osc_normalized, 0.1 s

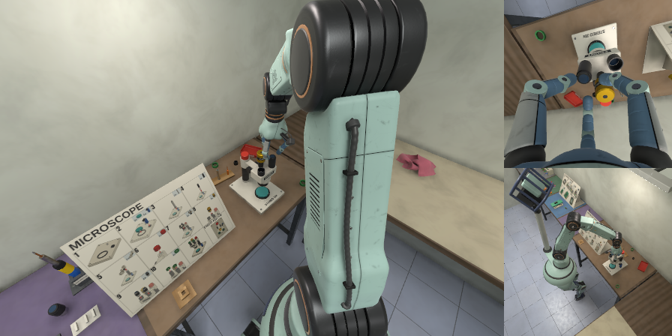R 371 -285 1066, 4 -4 -100, 68 73 0, 40, tips 0 -28 147, 24 13 147, -24 14 147. Base. Camera 29 153 1543, 50 -49 -72, -70 -71 0

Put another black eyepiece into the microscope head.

[0.036, 0.076, 0.069, -0.058, -0.069, 0.056, 0.34, 0.000, 0.000, 0.000, 0.000, 0.000, 0.000, 0.000, 0.000, 0.000, 0.000, 0.000, 0.000]
